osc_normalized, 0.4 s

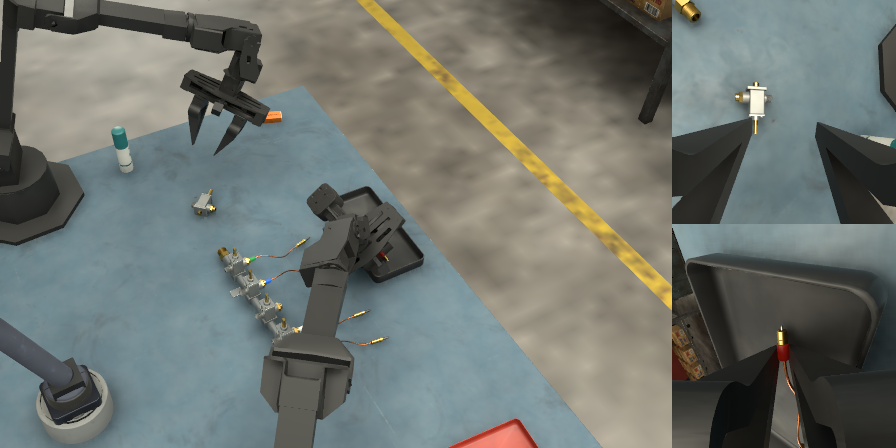R 546 22 19, 56 26 -79, -82 3 -57, 6. L 366 305 131, -49 -4 -87, -61 73 31, 40. Camera -7 -686 1050, 37 57 -73, 85 -53 2

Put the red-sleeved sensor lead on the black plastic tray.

[0.013, 0.003, 0.008, 0.004, -0.029, 0.013, 0.38, 0.000, 0.000, 0.002, 0.000, 0.000, 0.000, -0.20]
